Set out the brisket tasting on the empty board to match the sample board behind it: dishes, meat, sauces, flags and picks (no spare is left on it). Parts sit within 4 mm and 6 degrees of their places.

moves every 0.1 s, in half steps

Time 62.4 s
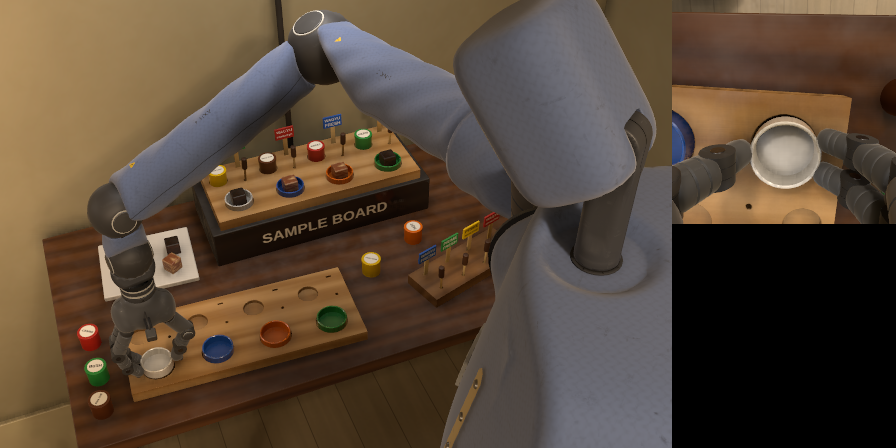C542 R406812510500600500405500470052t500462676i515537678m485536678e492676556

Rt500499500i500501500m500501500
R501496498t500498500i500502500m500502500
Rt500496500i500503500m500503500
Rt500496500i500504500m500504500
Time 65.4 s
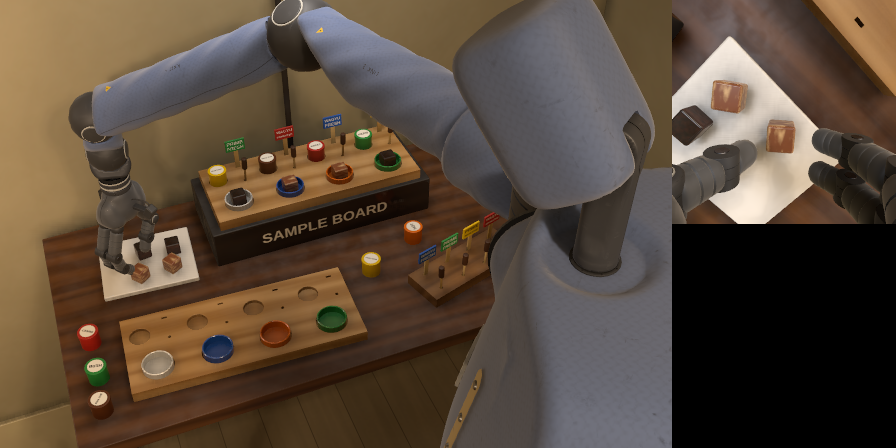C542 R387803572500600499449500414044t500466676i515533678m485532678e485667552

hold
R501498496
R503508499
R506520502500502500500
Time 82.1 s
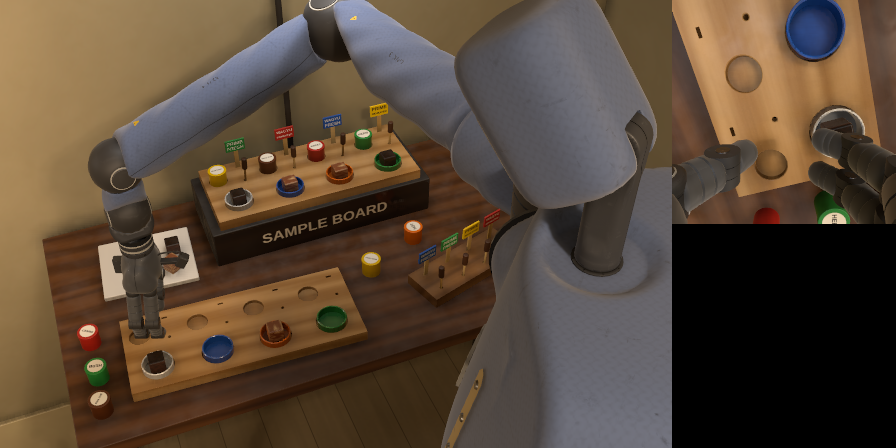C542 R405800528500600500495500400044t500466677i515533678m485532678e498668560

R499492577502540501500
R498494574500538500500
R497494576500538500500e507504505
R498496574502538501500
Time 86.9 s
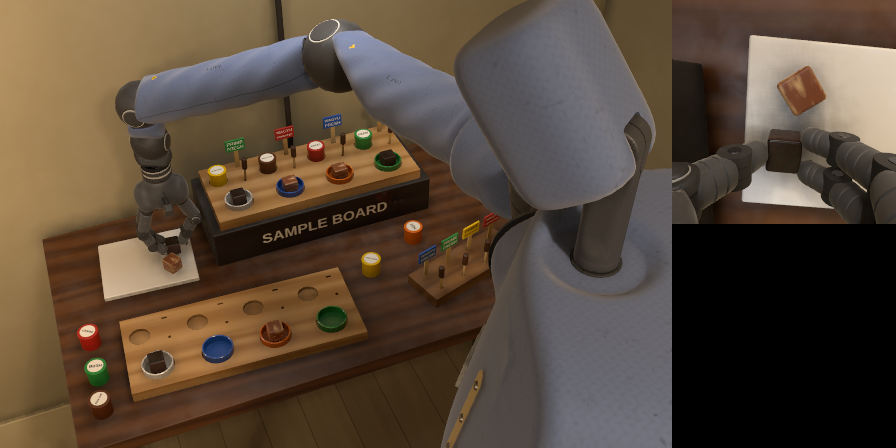C542 R402813593500600500405500469025t500475677i515523679m485522679e497682559

R504452495
R508426490
R515412482
R528412466
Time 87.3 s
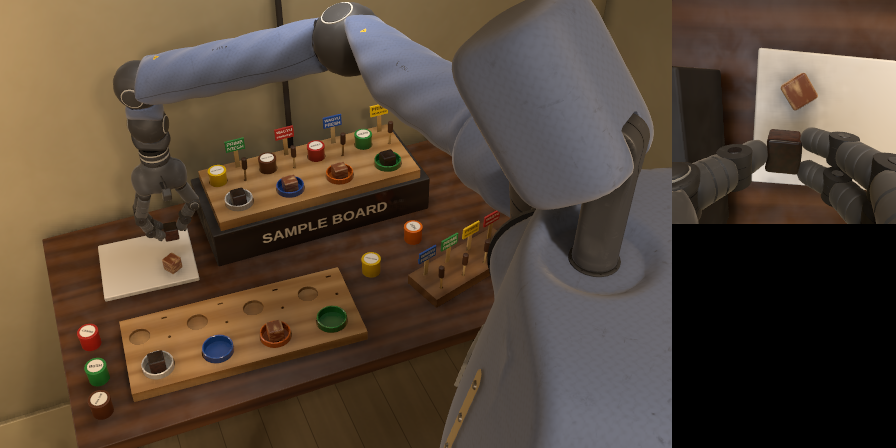C542 R403799592499600501405500469025t500475677i515523679m485522679e504675563

R541430447e547468524
R556460431e555480525
R566486420e562492523
R577504420
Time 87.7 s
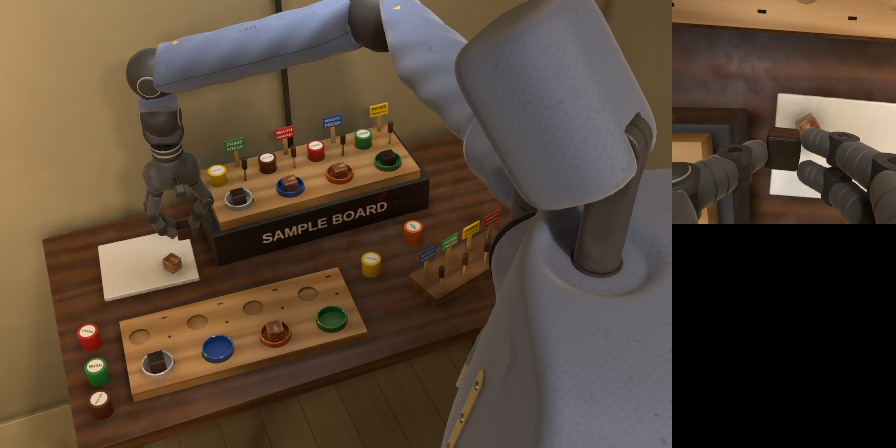C542 R414790579499600501405500469025t500475677i515523679m485522679e518669569

R581510426
R587514432
R593514434
R593514439
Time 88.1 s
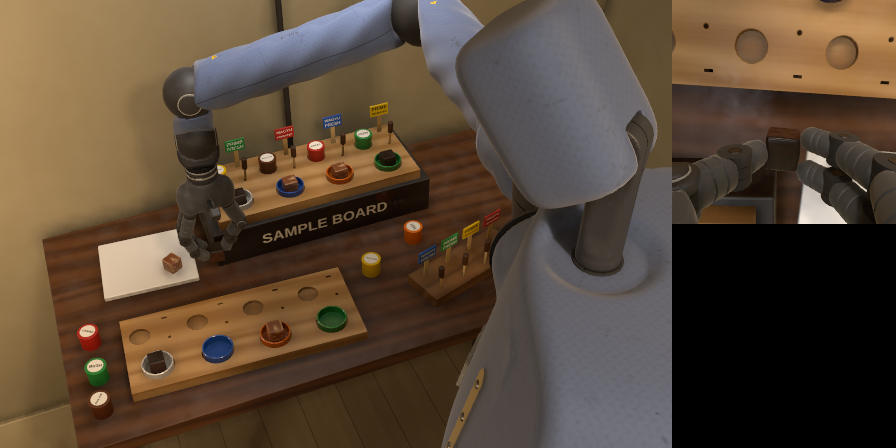C542 R433793564499600501405500469025t500475677i515523679m485522679e535671574

R597514440e570504511
R598514445e571498510
R597512447
R596512448
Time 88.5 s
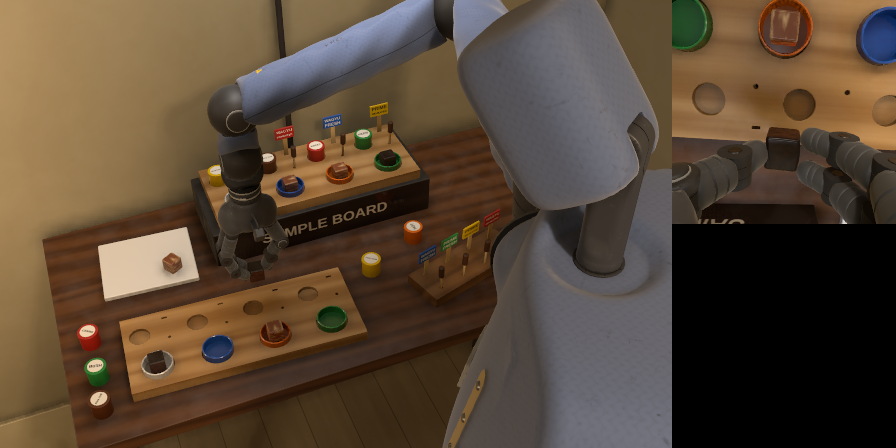C542 R453796553499600501405500469025t500475677i515523679m485522679e552671577

R601514448
R598514449
R597514451
R590514453
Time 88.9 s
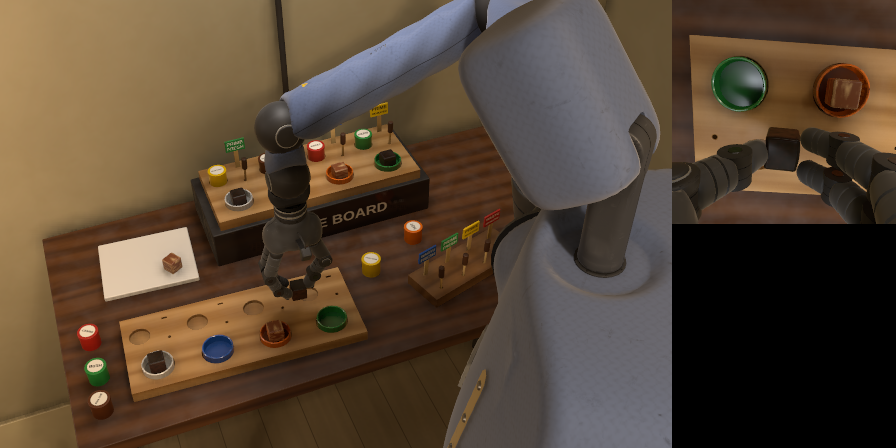C542 R475799543499600501405500469025t500475677i515523679m485522679e568671577

R580516457
R558514471
R538514478
R519508488
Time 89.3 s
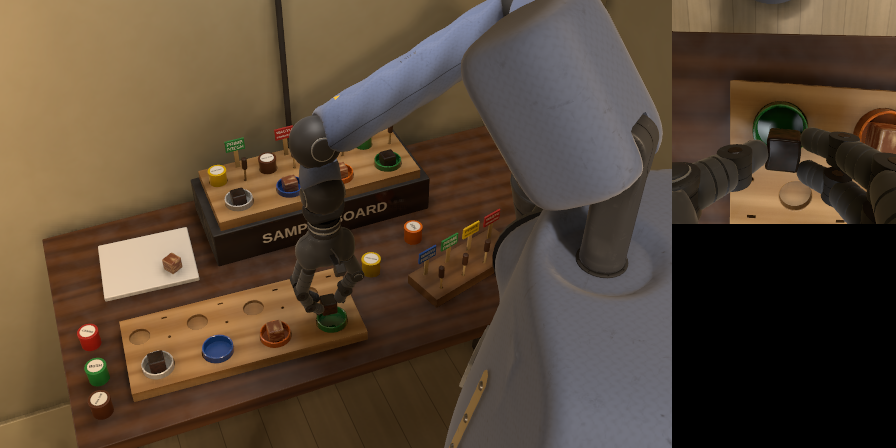C542 R488803537499600501405500469025t500475677i515523679m485522679e577672577

hold
hold
hold
R504508495500498500500
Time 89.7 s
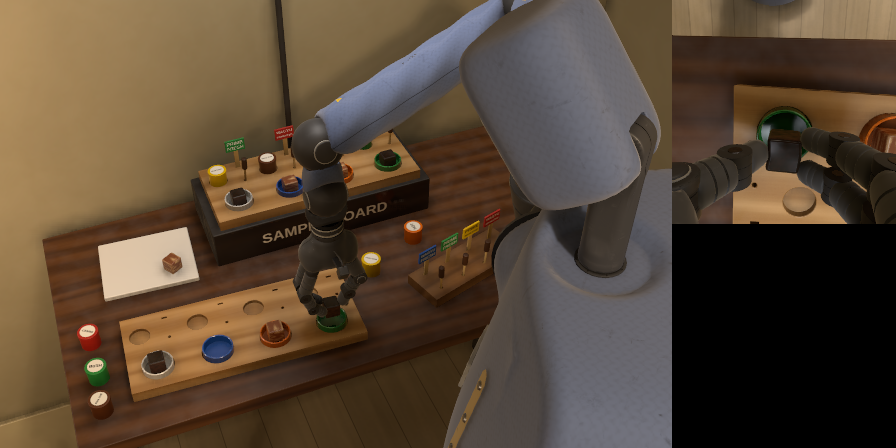C542 R489804536500600500405500469025t500475677i515523679m485522679e578672577

R504520495500494500500e491498501
R502524494
R499520497
R503514497t500502499i500499499m500499499
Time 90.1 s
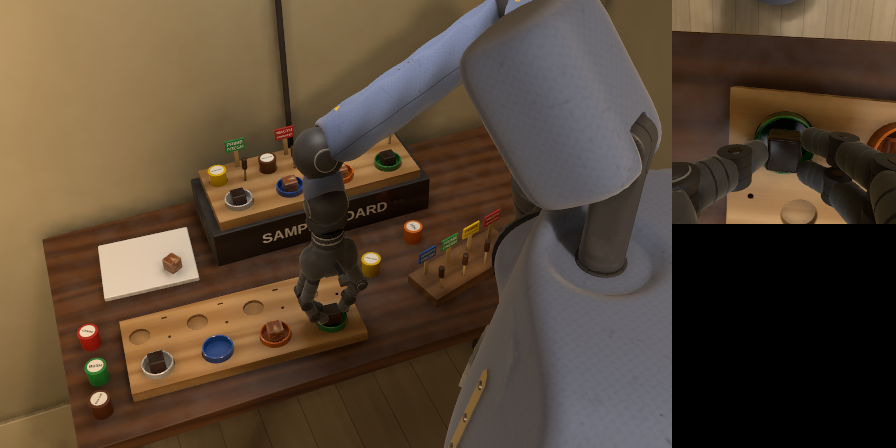C542 R489809536500600500406500467025t500475677i515523679m485522679e575672577

Rt500497499i500504499m500504499
Rt500494499i500506499m500507499
Rt500494499i500506500m500507499
Rm500505500
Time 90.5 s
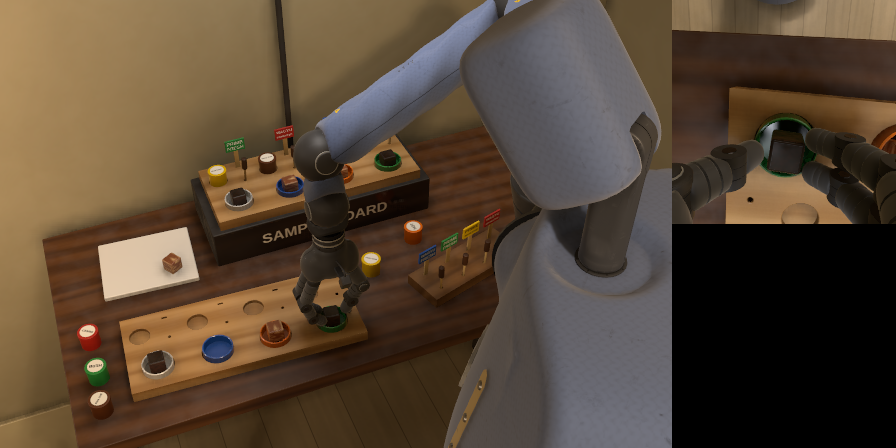C542 R489809536500600500406500467035t500470676i515528678m485528678e575672577

Rt500498500
hold
hold
hold
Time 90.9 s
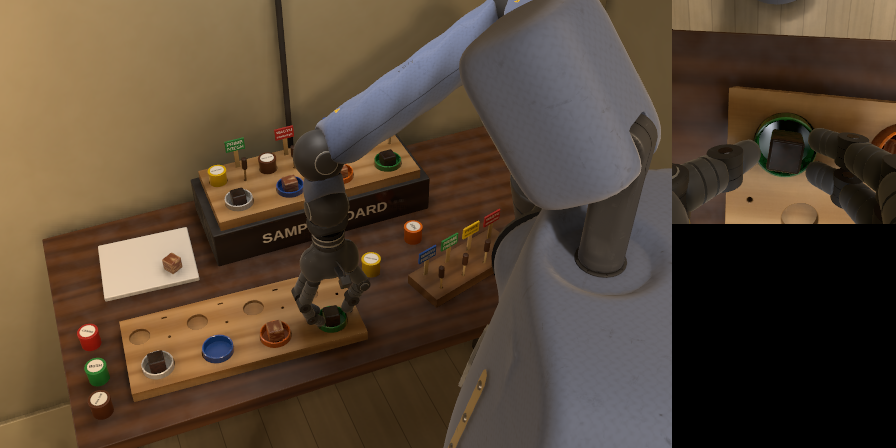C542 R489809536500600500406500467039t500469676i515530678m485530678e575672577

R501478498500498500500t500497500i500503500m500502500
R498458499500494500500
R480454503500488500500t500498500m500502500
R458462510500486500500
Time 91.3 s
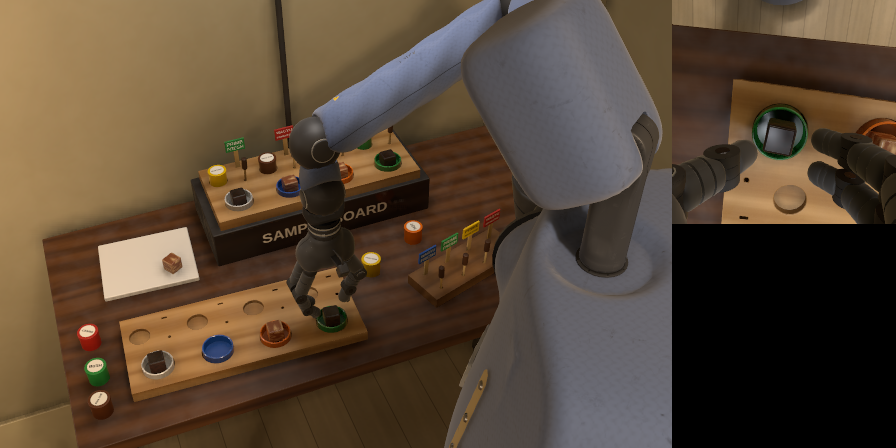C542 R486802537499600500408499461044t500466676i515532678m485532678e576671577

R432474517500484500500
R412482523500484500500
R401488525502484501500
R403494526503486499500e415502500
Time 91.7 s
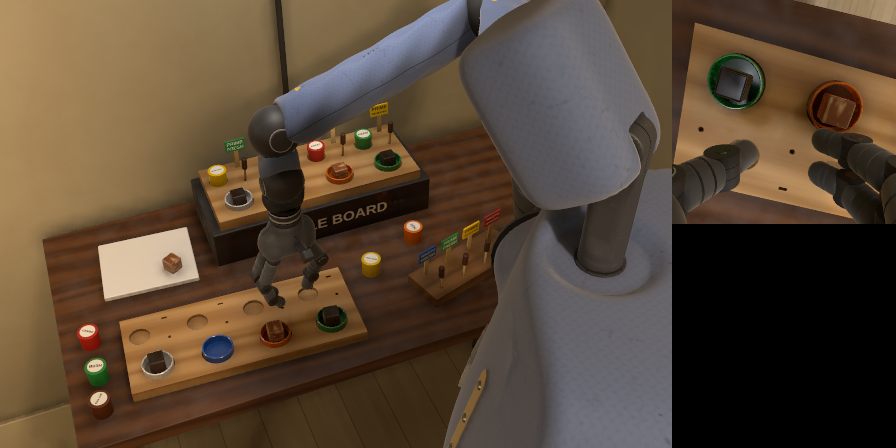C542 R467800542500600500413499451044t500466676i515533678m485532678e563672577

R401496529502486501500e412498497
R404496533502484501500e421506494
R409498538502484501500e426510492
R409500543500484500500e427504490
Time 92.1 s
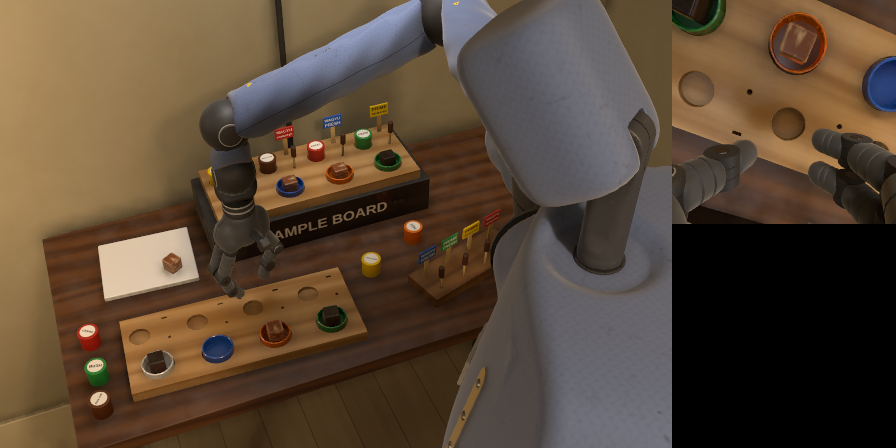C542 R446800550500600500419500441044t500466676i515533678m485532678e545672576

R408498547501484503500e421504488
R411496550502486501500e426506485
R418496555502486501500e427504483
R418496559501484503500e428502482
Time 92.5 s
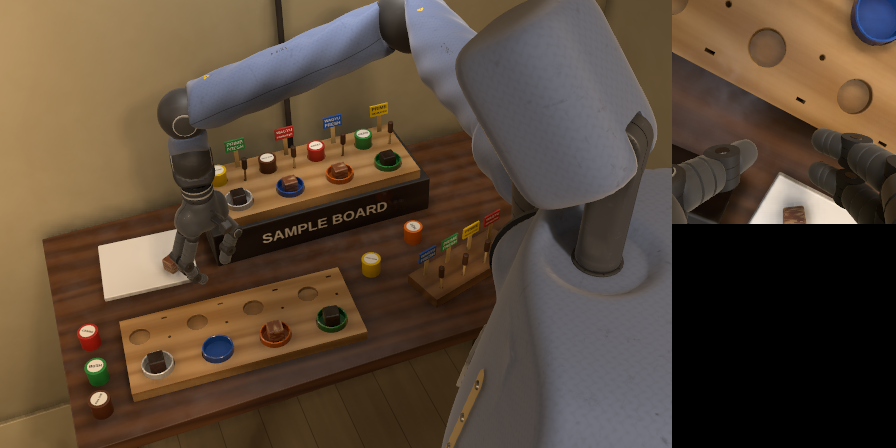C542 R426800562500600499427500432044t500466676i515533678m485532678e528673572

R421498562501484503500e425504478
R423500563502484501500
R429502559504484501500
R439506548504486501500
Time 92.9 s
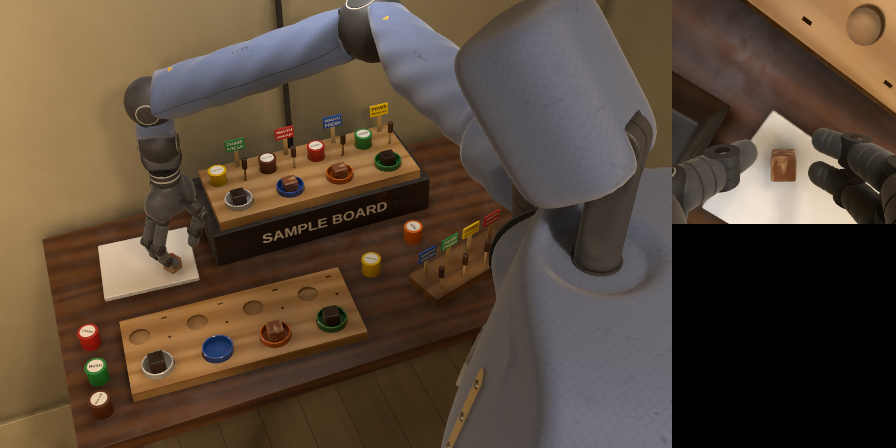C542 R409801575500600499436499424044t500466676i515533678m485532678e512673567

R456508537504488501500
R472508524502492501500
R489504511502496501500
hold
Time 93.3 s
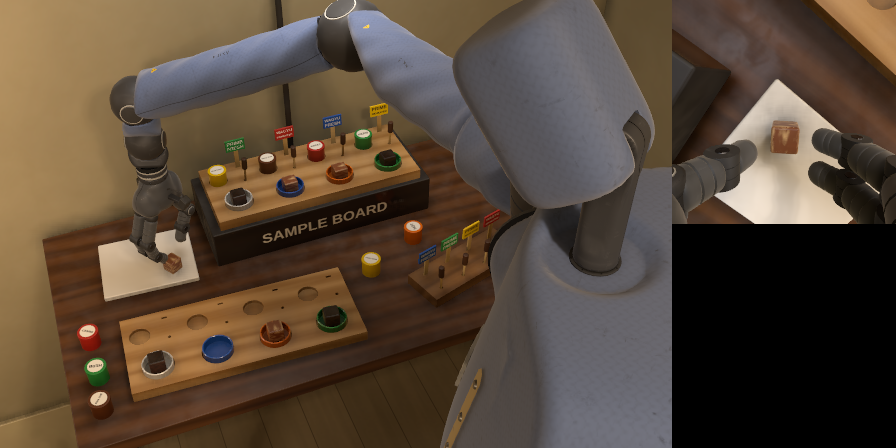C542 R404803580500600499440500420044t500466676i515533678m485532678e504675563

R503496497
hold
R501498496
R500510496
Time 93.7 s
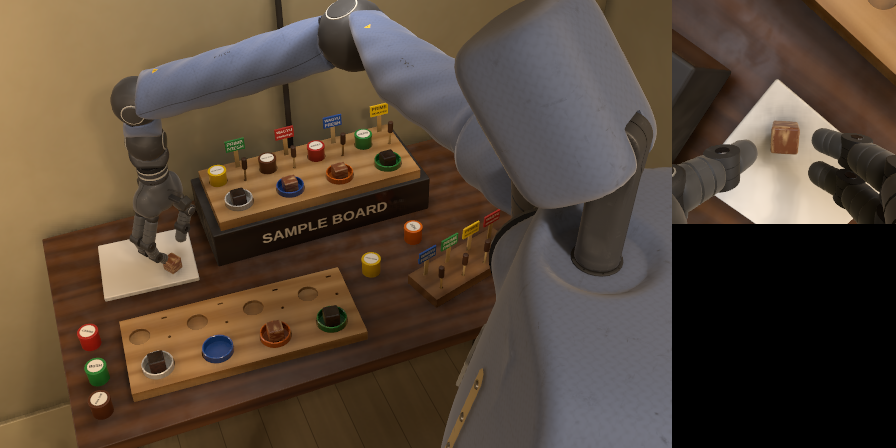C542 R404804579500600500440500420044t500466676i515533678m485532678e504675563

R500522496
R501528498
R503530499501500503500
R503526497
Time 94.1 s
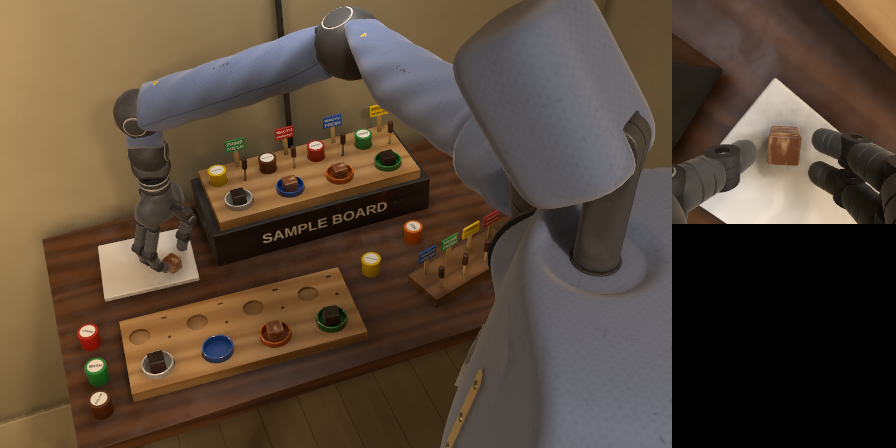C542 R404811579500600500440500420044t500466676i515533678m485532678e503678562

R503518497
R501508496
hold
hold
Rt500504500i500496500m500496500
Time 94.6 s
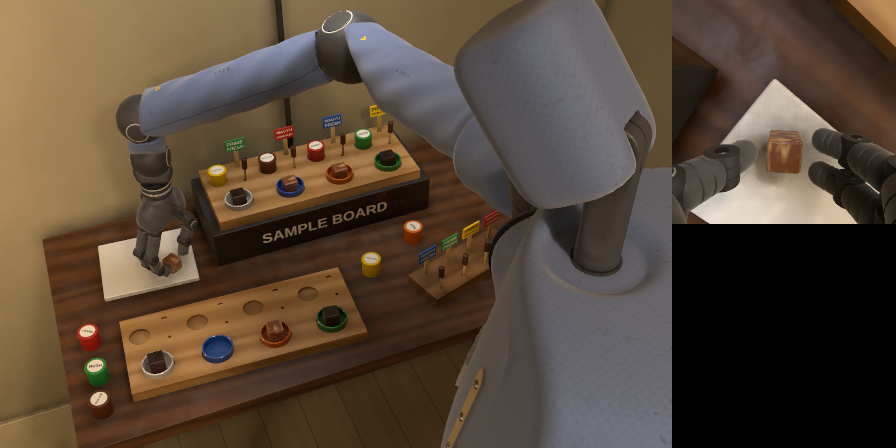C542 R404813579499600500440500420044t500466676i515533678m485532678e503680562

Rt500512500i500488500m500488500
Ri500488500m500488500
Rt500512500i500488500m500488500
Rt500501500i500499500m500499500
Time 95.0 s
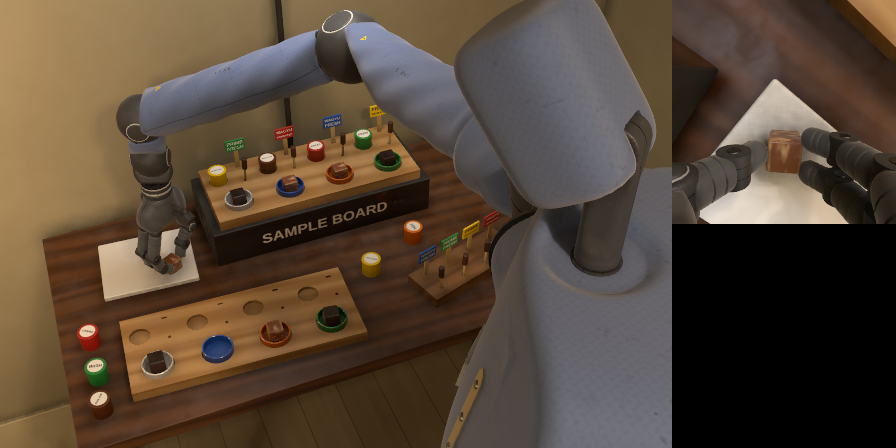C542 R404813579499600500440500420025t500475677i515523679m485523679e503680562

Rt500503499i500498499m500498499
Rt500504499i500497499m500497499
hold
hold
R505480491500506500500e494494500
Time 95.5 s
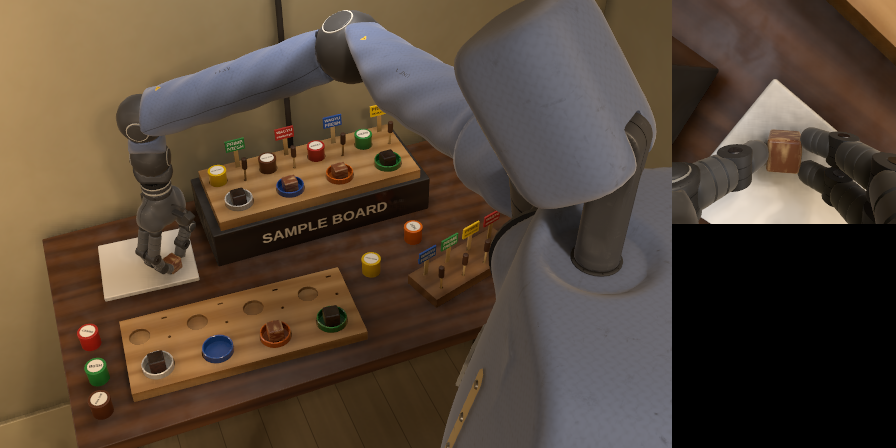C542 R404812579499600500439500421025t500475677i515523679m485523679e503680562

R510466478500510500500e502486505
R521460456500516500500
R533466434500522500500
R542474415500524500500
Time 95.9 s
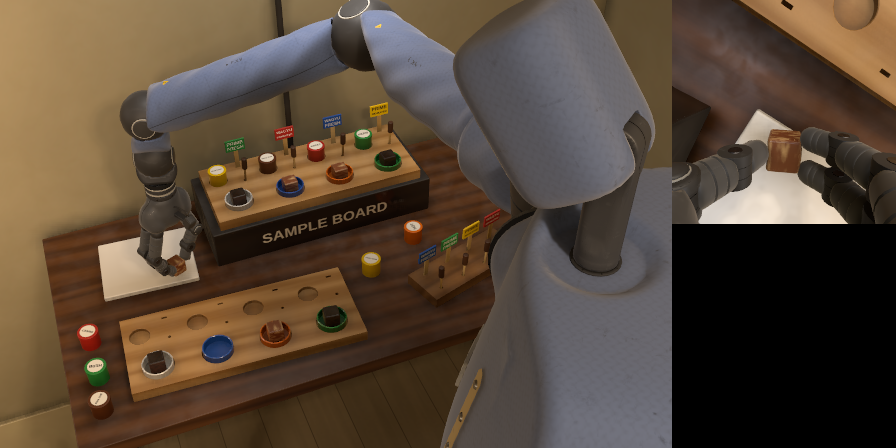C542 R409806569499600501429500430025t500475678i515523679m485523679e509676565

R543480407498522499500
R545486404498522499500
R544488405498524499500e522502508
R545490404498524499500e517502506
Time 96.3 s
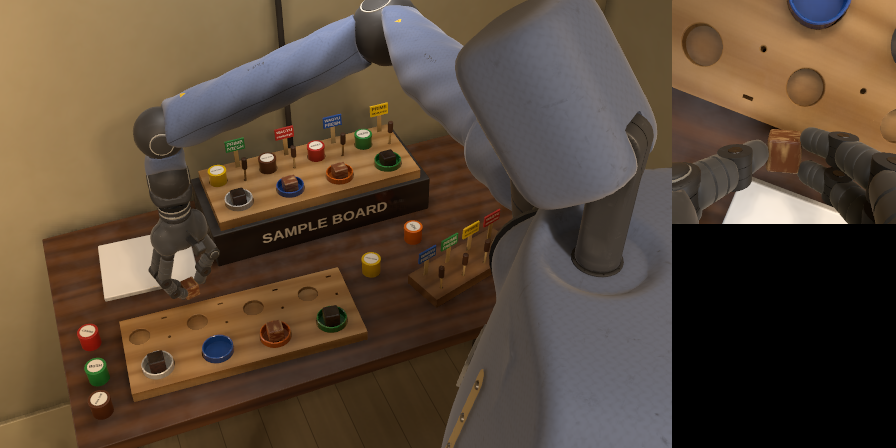C542 R419803549499600501418500443025t500475678i515523679m485523679e518676569

R545490404498522499500e518508504
R547492402498524499500e516512504
R545494408498524499500e508510501
R543498414499522497500e502508501
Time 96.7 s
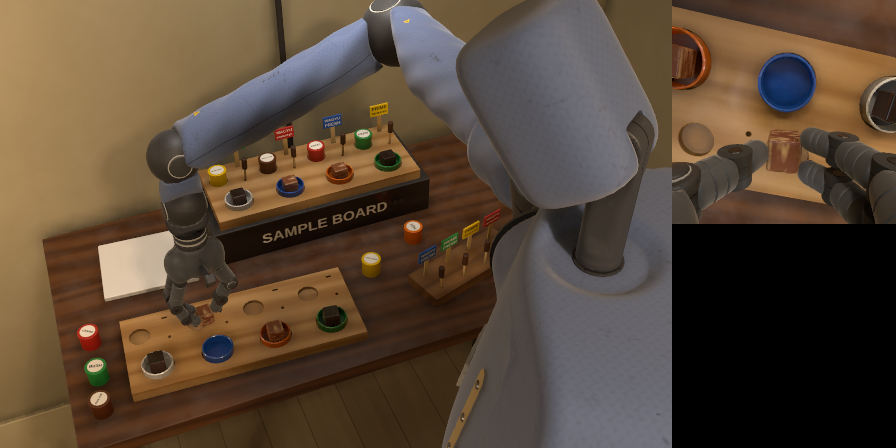C542 R429802529499600501409500458025t500476678i515523679m485523679e522677570

R535498423498522499500
R526504441498518499500
R517504460498512499500
R510504478498506499500
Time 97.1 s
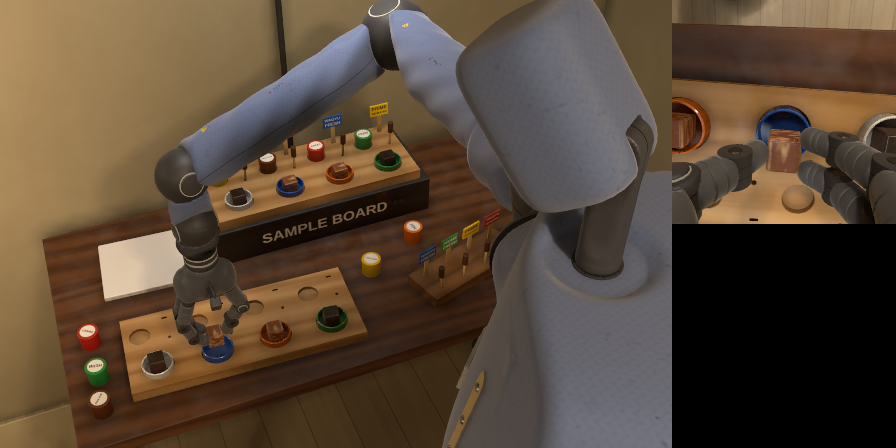C542 R434803519499600501405499469025t500476678i515523679m485523679e521679570

hold
hold
hold
hold
R501496496
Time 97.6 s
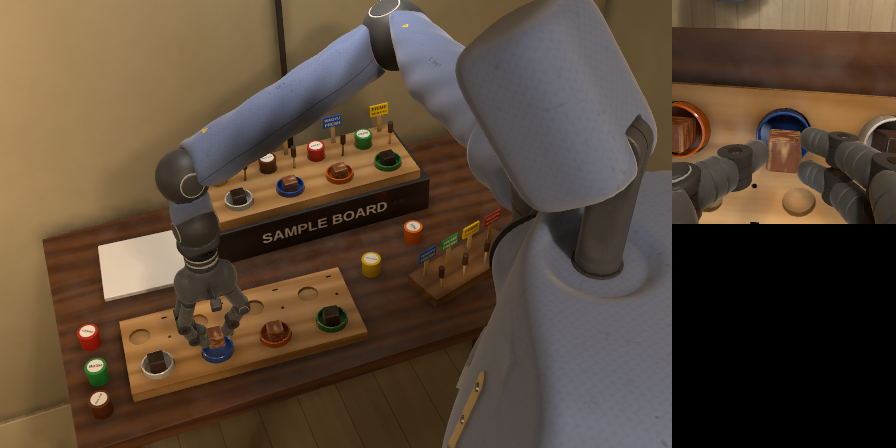C542 R434803519499600500405499469025t500476678i515523679m485523679e521679570

R501504496
R501516498501500498500
R501524498
R501526498
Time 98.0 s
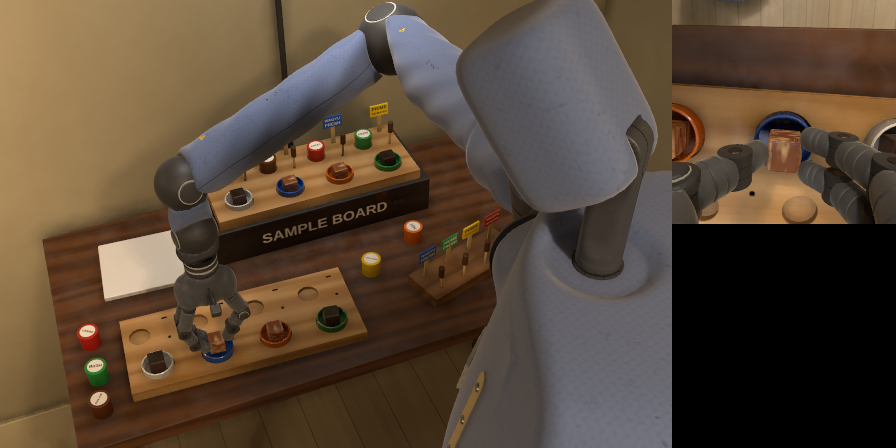C542 R434808518500600500405500469025t500476678i515523679m485523679e520681569

R503518499t500503499i500498499m500497499
Rt500499499i500502499m500501499
Rt500495499i500506499m500506499
Rt500494499i500507499m500507499
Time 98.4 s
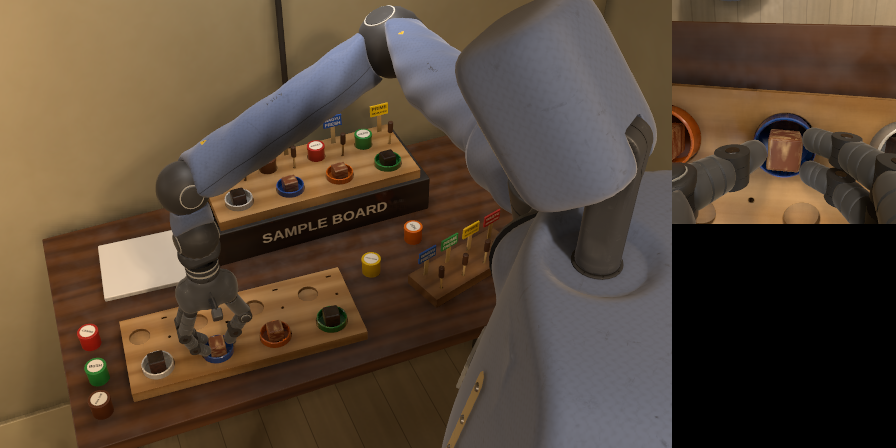C542 R434810519500600500405500469031t500473677i515526678m485526678e520682569

Rt500494500m500506500
Rt500497500i500503500
Rm500501500
hold
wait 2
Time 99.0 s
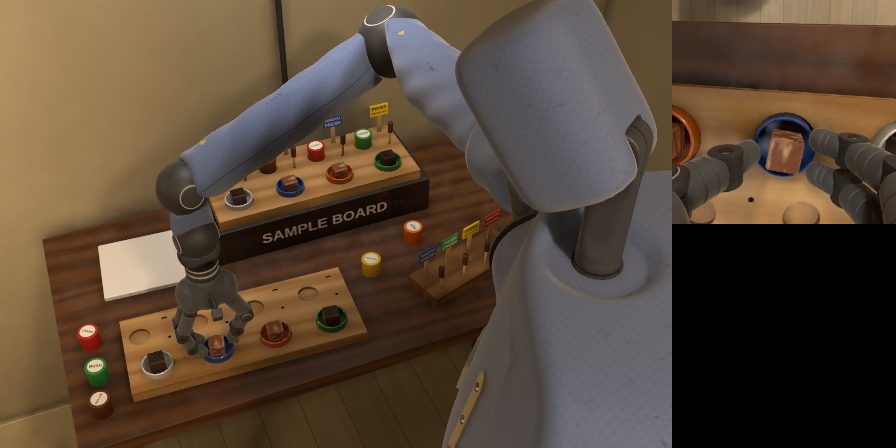C542 R434810519500600500405500469039t500469677i515530678m485530678e520682569

R500496500500516500500
R499496502499530502500t500504500i500497500m500496500
R502498501499522502500t500512500i500489500m500488500
R503498499500508500500t500512500i500489500
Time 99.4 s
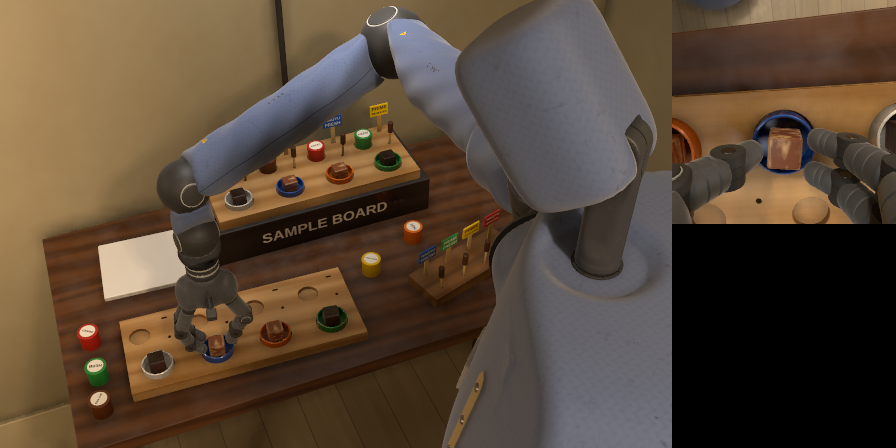C542 R434810519500600500401500483031t500473677i515527678m485526678e521683569

Rt500507500i500489500m500489500
Rt500501500i500495500m500494500
Rt500501499i500494499m500494499
Rt500505499i500497499m500497499
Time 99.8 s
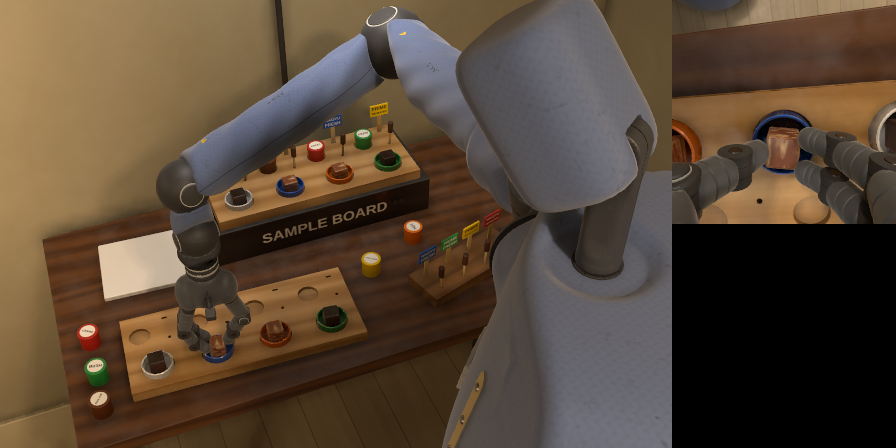C542 R434809519500600500401500483023t500475678i515521679m485520679e521683569

Rt500506498i500498499
hold
hold
hold
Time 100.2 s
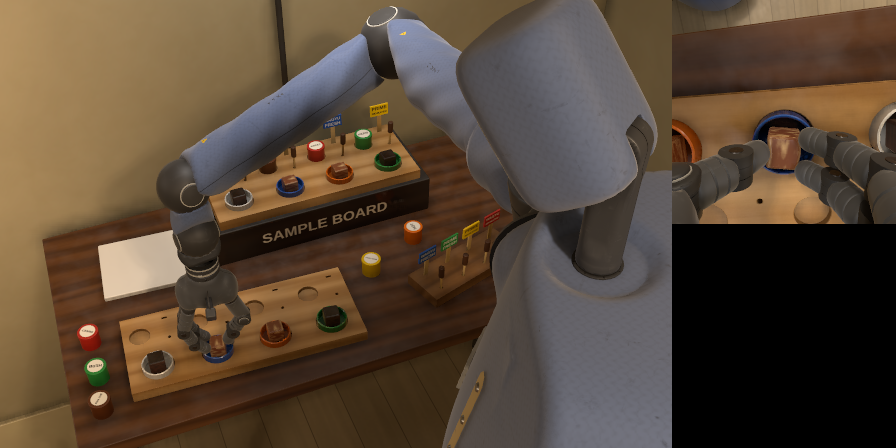C542 R434809519500600500401500483022t500477677i515521679m485521679e521683569

R501494496500496500500
R501492496500490500500
R501492496502488501500
R501492496502486501500e496494499
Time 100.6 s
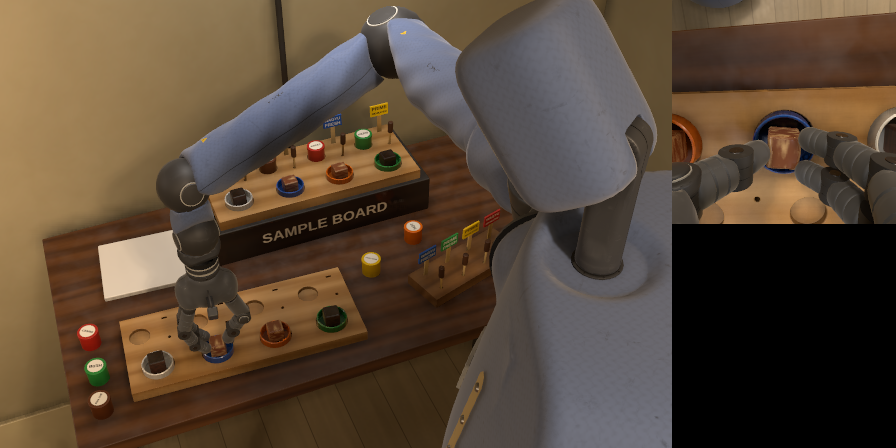C542 R434809519500600500402500478022t500477677i515521679m485521679e521683569

R502490494500486500500e496494499
R502490494500488500500e498496499
hold
hold
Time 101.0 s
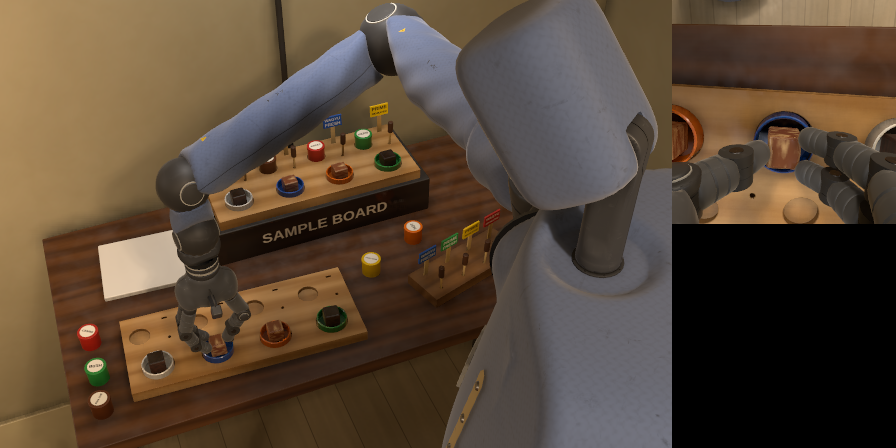C542 R434808519500600500405500470022t500477677i515521679m485521679e520681569

hold
hold
R499504497500498500500
R499510497500496500500
Rt500501499i500500499m500500499
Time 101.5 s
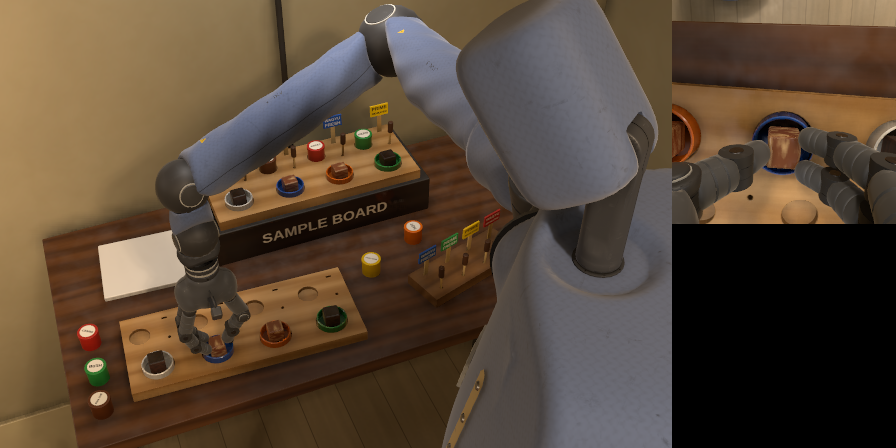C542 R434809519500600500405500469022t500477677i515521679m485521679e520682569

Rt500496499i500505499m500505499
Rt500492499i500508499m500509499
Ri500508500m500509500
R501498496t500495500i500505500m500506500
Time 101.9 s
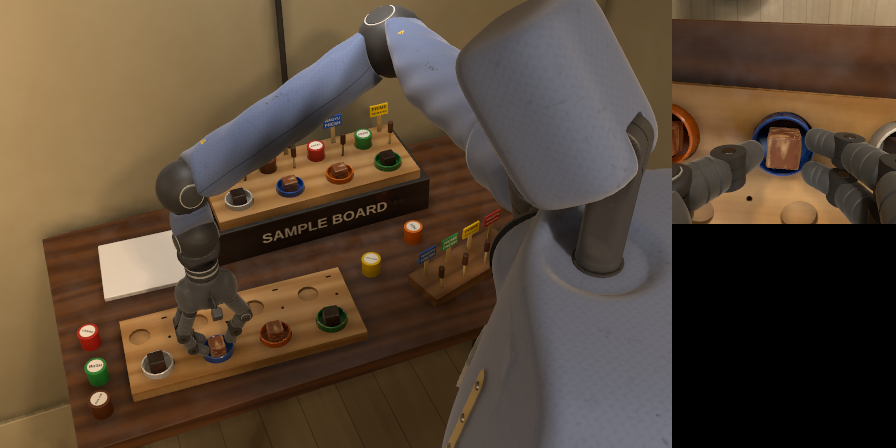C542 R434809519500600500405500468035t500470676i515528678m485528678e520682569

Rm500502500
hold
hold
hold
R501476498500494500500t500492500i500508500m500508500
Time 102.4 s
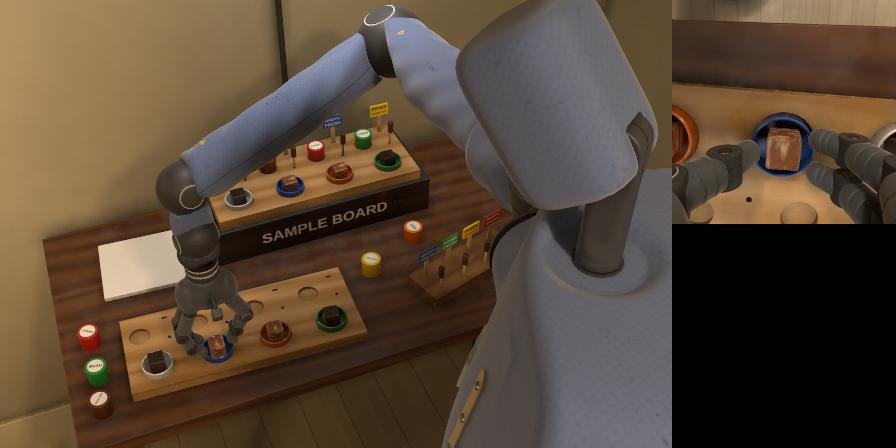C542 R434809519500600500405500468039t500468676i515530678m485530678e520682569

R496456494500486500500
R477454483500478500500i500507500m500507500
R452464469500474500500
R425476455500470500500e423490473
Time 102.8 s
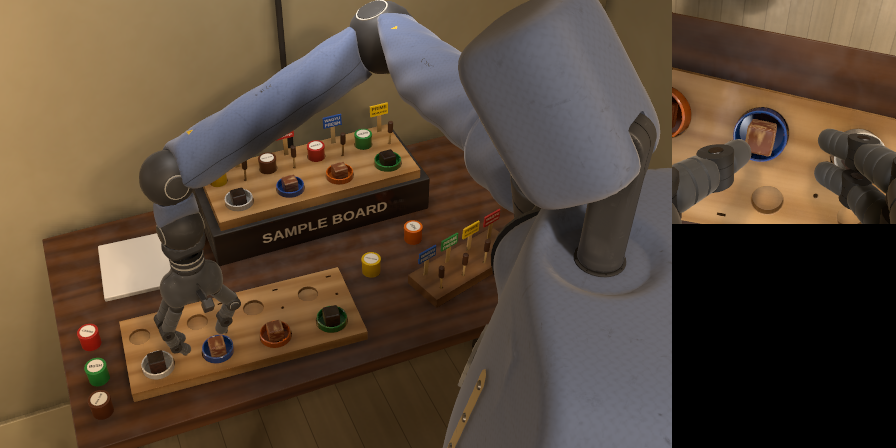C542 R426801514499600500412499452055t500461676i515538678m485538678e515679568

R409486447500470500500
R400494441500470500500
R400498441500470500500
R404502443502470501500
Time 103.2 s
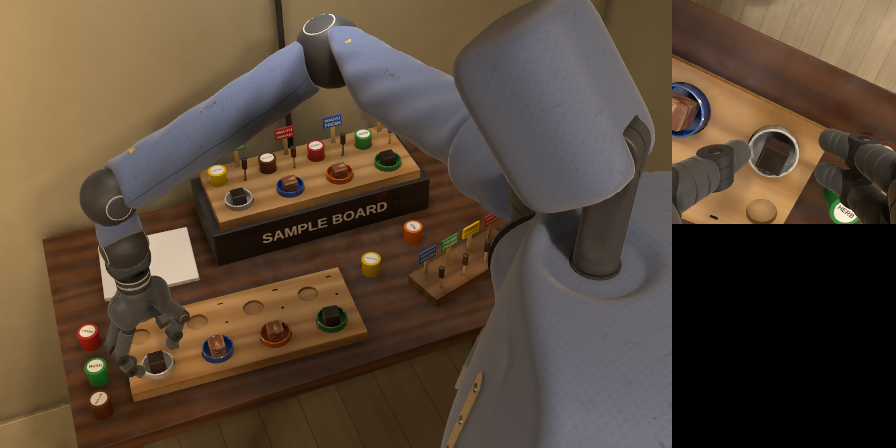C542 R405801502500600499425500434055t500461676i515538678m485538678e494679558

R407502441502470501500e404506438
R412504445501470503500e412502439
R420506451499470502500e427502445
R439510462499476502500
